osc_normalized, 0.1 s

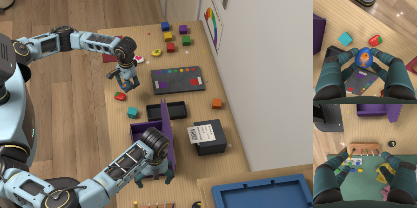R 498 -252 263, 0 0 -100, 100 0 0, 70, tips 19 -43 131, 19 43 131, -19 43 131, -19 -43 131. L 472 255 124, 0 1 -100, -47 88 1, 23, tips 19 18 130, 19 -20 131, -19 -22 131, -19 21 131. Base. Camera 378 -852 1492, 12 58 -80, 99 -16 2

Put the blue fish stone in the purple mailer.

[0.000, 0.000, 0.000, 0.000, 0.000, 0.000, -0.25, 0.000, 0.000, 0.000, 0.000, 0.000, 0.000, 0.000, 0.000, 0.000, 0.000, 0.000, 0.000, 0.032, -0.143, 0.005, -0.001, 0.001, -0.064, 0.86, 0.000, 0.000, 0.000, 0.000, 0.000, 0.000, 0.000, 0.000, 0.000, 0.000, 0.000, 0.000, 0.000, 0.000, 0.000]
